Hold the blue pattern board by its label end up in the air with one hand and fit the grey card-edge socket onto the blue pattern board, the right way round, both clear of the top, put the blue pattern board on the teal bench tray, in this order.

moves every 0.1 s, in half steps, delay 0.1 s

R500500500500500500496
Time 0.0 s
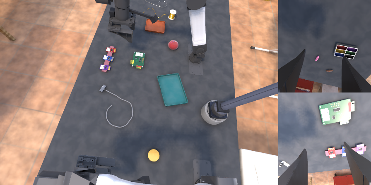C565 R500648388499600499490499400075 L487648241499600501492501400075

R489502478502504502500 L500498514500496508500
R469506441506510504496 L499496534499492522500
R452512407508518508500 L499494554499486536500
R443518383510526512496 L490494570501480546500
R439524377510532514500 L480494576503476552500
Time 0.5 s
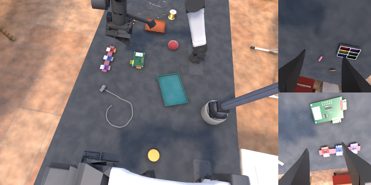C565 R496648380498600501490501400063 L490647246493600501493500400075

R437528376510534516497 L472496577507472556500
R433536378510536518500 L470494575511470556500
R429542382508536518500 L468492573515470556500
R429548384506536520500 L468492573519470556500
R427552384504536520500 L470492575523472557500
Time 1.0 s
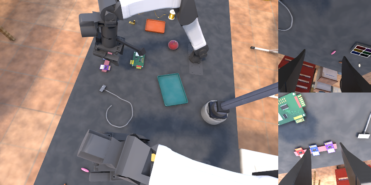C565 R484655354489599507475504403060 L491648260464593503504505400075

R433552390502534520500 L470490577529472555500
R436552402502532520500 L468486577533472553500
R448544421502528518500 L468484575533474551500
R459536441502522514500 L468482569533476547500
R471524461 L471482559531478541500
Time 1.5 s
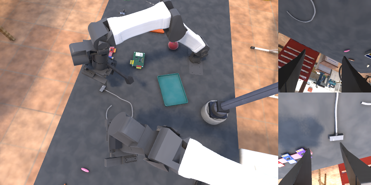C565 R474664336481598509462501408060 L492649273441580511511521403075

R480514480500512508500 L471480547527482533500
L473480533
L477480521514488518500
hold
hold
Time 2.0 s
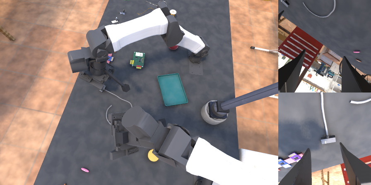C565 R473666333479597510458500409060 L489648279431571515513532406075

R492502500 L490492502
R480516498502504508500
R468532493502504512497
R462546493502504512500
R464548493502504512500
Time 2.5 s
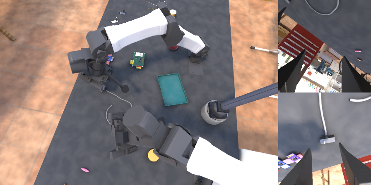C565 R471669333477597511457500409057 L489647279430570514514533407075

R470540493
R480530496500504508496
R488524498500502506500
R496520500502502504500
hold
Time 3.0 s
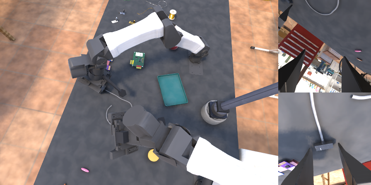C565 R469675333475596512457500410053 L489647279430570514514533407075

hold
R494500498500502504500
hold
R494500498500502504460 L496496504504498504495
R494500498500502504460 L493498522514494510500
R492500496498502504460 L491500542526492519494
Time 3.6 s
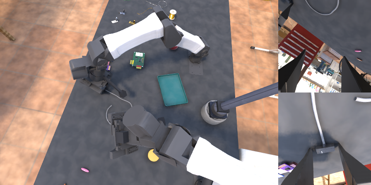C565 R469676333475596513457501410045 L489647279430570514514533407070

R492498496498502504490 L487498562537490527500
R492498496498502502490 L480492574545486533495
R492494496498502502490 L474482581553486537500
R494488496 L470474585557484537494
R502480496 L470468585561486537500
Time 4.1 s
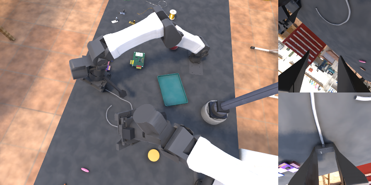C565 R468675333473596512457499410034 L491652289423560523512549414053

R508468498 L470466585563486536495
R512450502496502500500 L470464583563488534500
R518434506492502500500 L470460583565488534500
R526418517486502502500 L470458581567490532500
R530410519482502504500 L472456577569492532500
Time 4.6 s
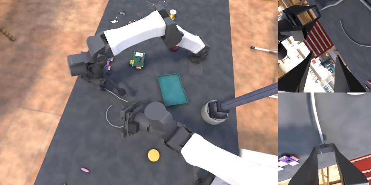C565 R468667333471595510456497410034 L489654303415541534508573432048

R529416523480502504500 L474452575569494530500
R526426519480500504500 L478450576571496528497
R518442512482498504500 L480446574571496528497
R514456504484498504500 L484450570569498526500
R508472500 L480448564564498522500
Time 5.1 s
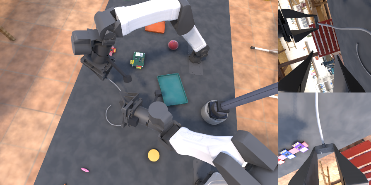C565 R473653338469595502454487412034 L487655316412521542501590457045

L475446557556498519500
L469446549544498517500
L467458541
L469472531
L475482521
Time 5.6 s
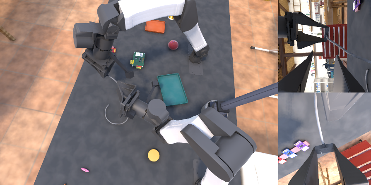C565 R474651338469595498455484412034 L483651326411503545493598480045

L484490512
hold
hold
hold
L490512506502498494500
L482524512502498490496
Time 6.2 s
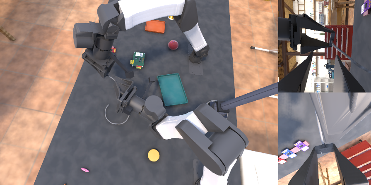C565 R474651338469595498455484412034 L480650329411501545492598482045

L478532517502498488500
L477538521500498488492
L479536524498498488500
L481528528498498490497
L481522532
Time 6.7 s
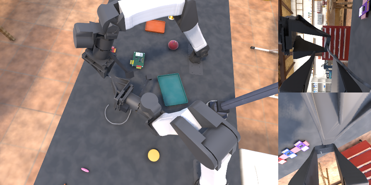C565 R474651338469595498455484412034 L477653332411503545495599484037

L481518532498498494500
L483518530
L483516524498498496495
L482512520
L480508518500498498500
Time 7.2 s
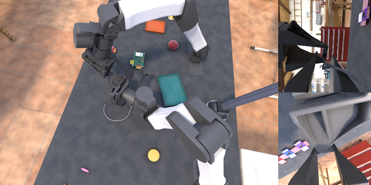C565 R474651338469595498455484412034 L474654339411504545497599484029

L484506514
hold
hold
hold
L496510498498500498496
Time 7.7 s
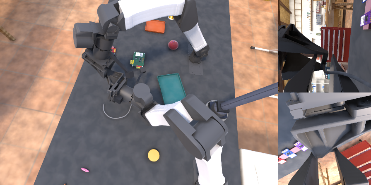C565 R474651338469595498455484412034 L471654341411504545496599484029

L494510498498502498492
L492510500
L492508500498502498479
hold
hold
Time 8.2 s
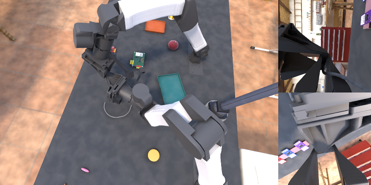C565 R473651338469595498455483412034 L470654340411504545496599484008

hold
hold
hold
R500496498498498502513
R496494500498498502518
R486490506
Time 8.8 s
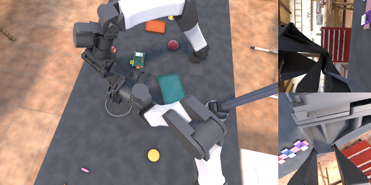C565 R473651338468595498455483412047 L470654340411504545496599484008

R472486513
R463488529500496500500
R469500545504494496500
R482512572508488492500 L502506504496502500500
R498528592514484490497 L504504506496502502500
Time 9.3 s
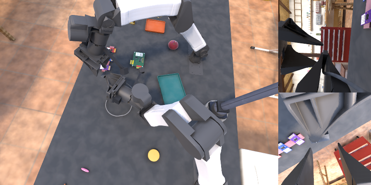C565 R467648341465594497455481413052 L470654340411504545496599484008

R507544608516478490500 L510498510494502506500
R509558614518476492500 L516490514492502512500
R501560612516474498500 L520484516492500516500
R491562608516474502500 L520480514494500518500
R486560598514474504500 L512480508
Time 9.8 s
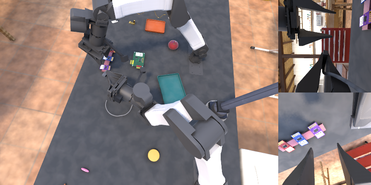C565 R469658362474597504461493408049 L473654343412503547493598481008

R482554586514476506500
R482542568512480508500
R483530552510484508500
R483516532506488508500
R484506518
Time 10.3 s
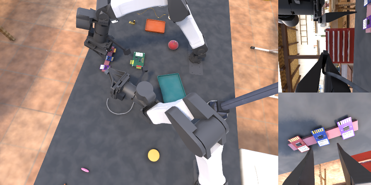C565 R470669376475596508470500405049 L474652344411499546489597480008

hold
hold
R486504500500490504500
R480510498500484504497
R474516495500482504500
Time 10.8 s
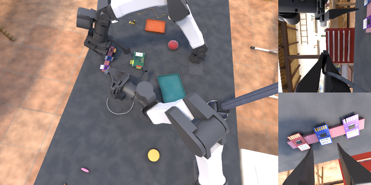C565 R468669377473596508472500404049 L474652344411499546489597480008

R472520493500480504497
R476516493500484506500
hold
R494512496
R504518496498498502500
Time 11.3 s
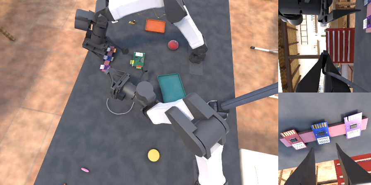C565 R465672377471595506480500402045 L474652344411499546489597480008

R506516496
R500506496498500502497
R494498496498500504497
hold
hold
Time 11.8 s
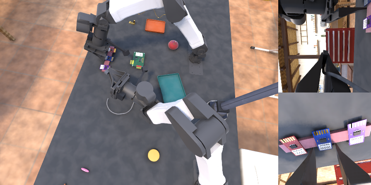C565 R466675377471596506481500402042 L474652344411499546489597480008

hold
R496496498500500502465
hold
R496496498
hold
R496496498498500502490
R496496498498500502490
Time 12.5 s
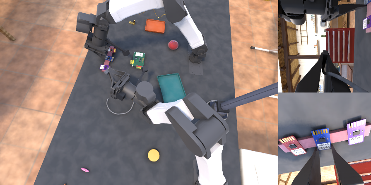C565 R466675376471596505481500402026 L474652344411499546489597480008

R496492498498500502490
R498486496
R498474496
R502460494
R502444484496504502500
R501432468494510504500
R495428448488518506500
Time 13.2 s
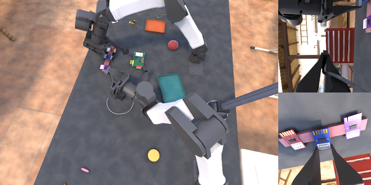C565 R465669376468595505481499402026 L474652344411499546489597480008

R488426428482528508500
R482426414478536509500
R476426405474540509500
R480434406472540505500
R490448412474538501500
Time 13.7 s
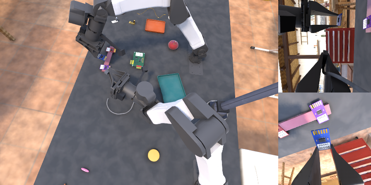C565 R459654362459591501469487406026 L474652344411499546489597480008

R508462426478532497500
R525478445486524494500
R533492463492518492500
R531494477
R524494489
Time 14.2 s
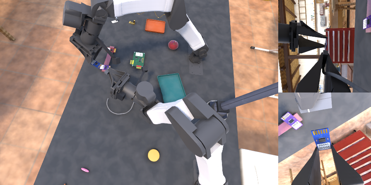C565 R459648350459591497457477413026 L474652344411499546489597480008

hold
R508496500
hold
hold
R502496500500502500500
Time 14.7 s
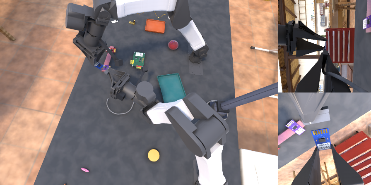C565 R462649349460592497454478414026 L474652344411499546489597480008

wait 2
R504494498500502502500
R510492496
R514492494500500504500
R512492492498500506500
R506494494
hold
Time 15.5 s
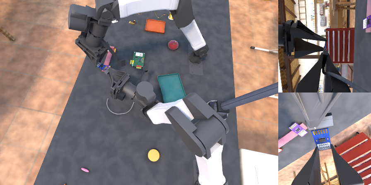C565 R465649348461592497455478414026 L474652344411499546489597480008

hold
hold
hold
hold
R494492496500500506500
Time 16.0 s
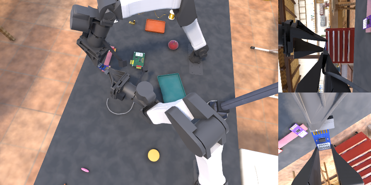C565 R465649348460591497455477414026 L474652344411499546489597480008

R494490492498500506500
R496490490498500508500
R494490490498500508500
hold
hold
R498494496
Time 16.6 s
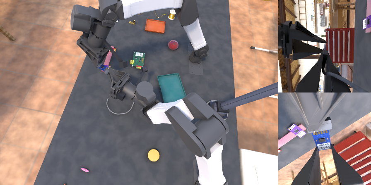C565 R465648347457590496457475413026 L474652344411499547489597480008

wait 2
R498494498
R498496500
R500496500
hold
R500496500500500502500
hold
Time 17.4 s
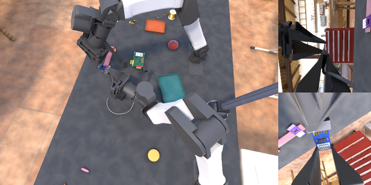C565 R465648347457590496457475413026 L474652344411499546489597480008

hold
R500494498
hold
R502492498
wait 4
R504492498
hold
R506490498
R508492498
hold
hold
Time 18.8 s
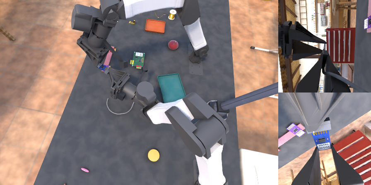C565 R465647347456590496457475413026 L474651344411498546488597481008

R506496496
hold
hold
R506494496
hold
R506492496
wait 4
R514496492498498496500 L496500498498498502500
R522498489496496492500 L494498496
R530502485496496488500 L492496496498496502500
R536504483494494486500 L492496496
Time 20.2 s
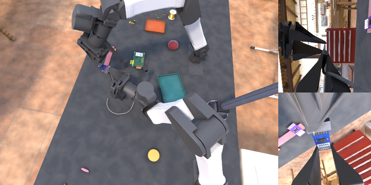C565 R466647346456590496457476413026 L474651343411498546488597481008

R536504485 L492496496500496502500
hold
hold
R536508485494494484500 L486494498
R540510483494492480500 L480492500504496502500
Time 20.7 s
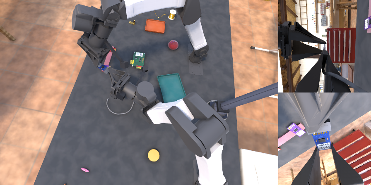C565 R466647346456590496457476413026 L473651343411498546488597480008

R557516475493490472500 L474488495504496504500
R579522468489486462500 L472484491506494504500
R605528460485484450500 L472482487506492504500
R625530455483480440500 L472476485506490504500
R643530449482480434500 L470472483508488506500
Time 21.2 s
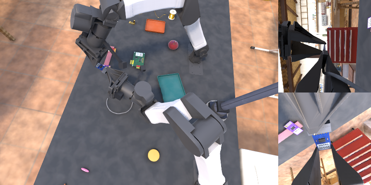C565 R465647345455589496458476413026 L471651343411497545488597481008

R655528448480478427500 L470470483
R653524454
R649524458482482432500 L478470485
R633522467485484442500 L486476492508492506500
R609520479487488454500 L496482498506496504500
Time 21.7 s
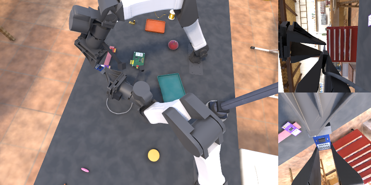C565 R465647344457590495459476412026 L469651342410498544488597480008

R580514490491492468500 L504488502506498504500
R552506499494496482500 L510490506504502504500
R524498507498500494500 L514496506504504502500
R500490512502502504500 L516500508502504502500
R486486514502504510500 L514502508502504502500
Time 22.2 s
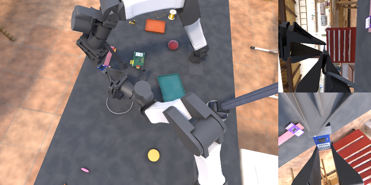C565 R465647346456590497457476413026 L472651344411498546488597480008

R484486514504504510500 L510502508502504500500
R492492506502500506500 L502500502
R504498494500498500500 L498498498502500500500
R506500494498496498500 L498498498
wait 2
R520504492498496492500 L492494498504498502500
R536510485494492484500 L484490496506496502500
R561516475493490472500 L476482491508492504500
R587520464489486458500 L468472483510488504500
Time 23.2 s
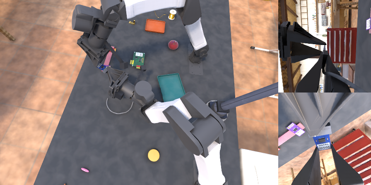C565 R465647346455589497457475413026 L471651344411497545487597481008

R621526453485482442500 L465466477512486506500
R651532444480478427500 L463462473512484506500
R681534440476476415500 L463458471514482506500
R708534439474474403500 L463454471514482508500
R724530435472474395500 L465452473
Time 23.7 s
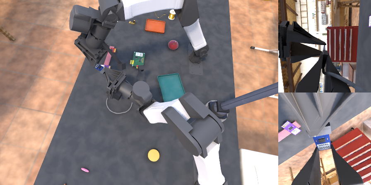C565 R464648344456590496459476412026 L469651343410497543488597481008

R732526433471474391500 L469454477
R728522439472476395500 L478460485514488508500
R717520447474478401500 L492466494514494508500
R693518457476480415500 L504474502512498506500
R665518466480484429500 L514482508508502504500
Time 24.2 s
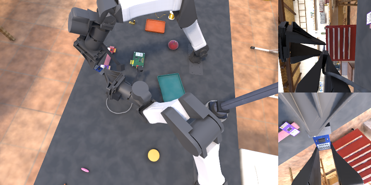C565 R464649343457590496459477412026 L468652342409499542489597480008

R633514475483488444500 L520488514506506504500
R596508484487492462500 L520490516504508504500
R564500492491496476500 L516492514504508504500
R532494499494500492500 L510494512
R506488506496502504500 L502492506
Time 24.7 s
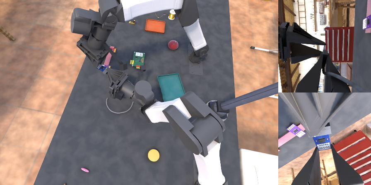C565 R466649346458591498457478412026 L472653344411499545489597481008

R486482510498504512500 L498490502504502504500
R476480511500504516500
R476482509502504514500 L494492500
R488490502500500508500
R500496494498498500500
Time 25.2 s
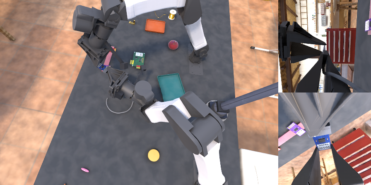C565 R465648347454589499456476413026 L472652345411498546488598482008

R506500492
hold
R506500494498498498500
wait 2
L500496498502500500523
L504496492502500500529
L513494478
R504498498 L521490462502500502510
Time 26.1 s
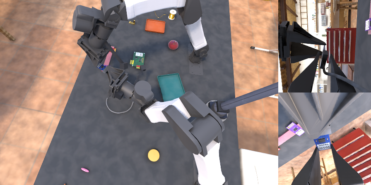C565 R465648347454589498457476413026 L472652344411498546488597481037

L527480449500500502500
R506496498 L527476441496500502500
R522496499498502496500 L524472435486498500500
R544496499498506492500 L520474432472498497500
R574496498496512488500 L514482432458498493500
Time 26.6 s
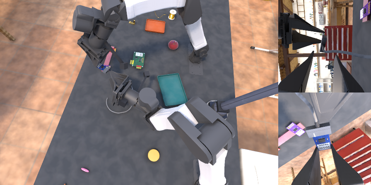C565 R466648347455589498456476413026 L476650334410500544490597478042

R600498496496518484500 L510500430446498489500
R618500497496524480500 L510518428438498483500
R628504497498528480500 L512532426433498476500
R632510499500530480500 L516538422431500472500
R634514501502532480500 L518542418429502468500
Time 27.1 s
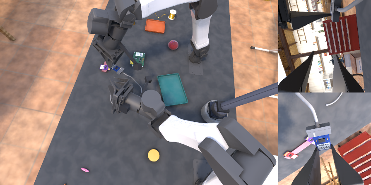C565 R485648345463593500448479417026 L476642321409512539493590456042

R630520501504532482500 L520544414429504466500
R628524501506532484500 L522546411429506464500
R626530503508532488500 L526546407431508462500
R624534503508534490500 L530546405431508458500
R620538505510534492500 L534544405433510456500
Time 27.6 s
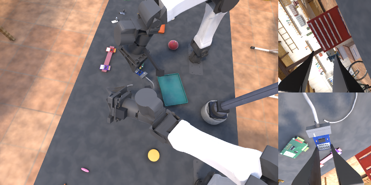C565 R507651344473596506436487424026 L476641309411532532502573432042

R618544505512534494500 L534540403437512454500
R616548507514534496500 L538538399439514453500
R614550509514532498500 L540536397441516451500
R604546508514532500500 L542532403447518451500
R590542506512530502500 L542530411453518455500
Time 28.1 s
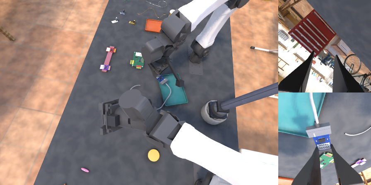C565 R533661344481597516425496434026 L477642291421559518513545411042

R568532504510526504500 L542530429463518459500
R550524503508522504500 L539528445471516465500
R528514505
L524516481
R502502504502510504500
